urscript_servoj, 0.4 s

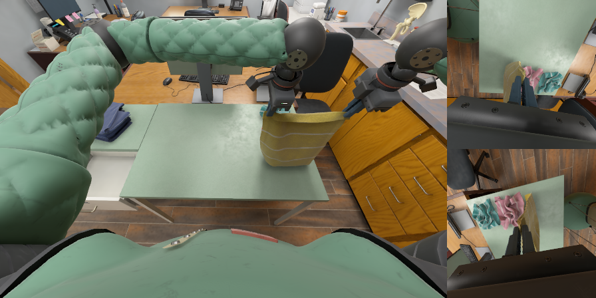R joints 76 87 -64 140 88 -91 -36, 510 -413 1182, 22 0 -98, -98 2 -22, 6. L joints 93 13 -83 123 84 -99 18, 516 -159 1182, 22 0 -98, 98 -2 22, 4. Torso joints 762. Base. Head 0 54. Camera 133 -7 1511, 58 0 -82, 0 -100 0
servoj([1.3262, 1.5177, -1.1141, 2.4456, 1.5423, -1.5873, -0.6344]) # right
rq_move(241) # right
servoj([1.6146, 0.2209, -1.4434, 2.1496, 1.4677, -1.7327, 0.3172]) # left
rq_move(245) # left
set_torso([0.762])
set_base([0.000, 0.000, 0.0000])
set_head([-0.0016, 0.9486])

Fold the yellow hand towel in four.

servoj([1.4404, 1.3842, -1.0446, 2.4329, 1.5846, -1.6951, -0.5275]) # right
rq_move(238) # right
servoj([1.7378, 0.3130, -1.4038, 2.1831, 1.5273, -1.7425, 0.2628]) # left
rq_move(251) # left
set_torso([0.763])
set_base([0.000, 0.000, -0.0003])
